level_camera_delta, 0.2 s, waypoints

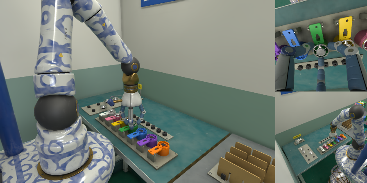R -27 366 645, 1 100 -1, 4 1 100, 40, tips 0 -27 146, 23 13 147, -26 15 147. Base. Camera 416, 0 32 95, 100 1 0

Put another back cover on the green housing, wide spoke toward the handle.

R500500500500499500503t500498500i502501500m498501500 B500500500
